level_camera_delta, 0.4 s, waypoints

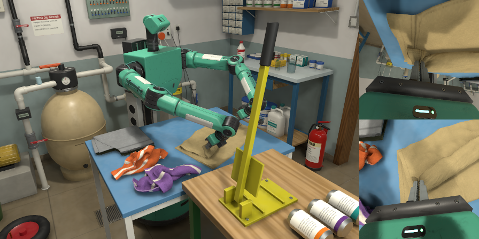R 109 710 1246, -41 75 52, 79 0 62, 5. L 298 714 1548, -44 71 55, -78 0 -62, 4. Base. Camera 1586, -2 41 91, 100 5 0

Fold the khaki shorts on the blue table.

R503504489497500497495 L521504477496500497496
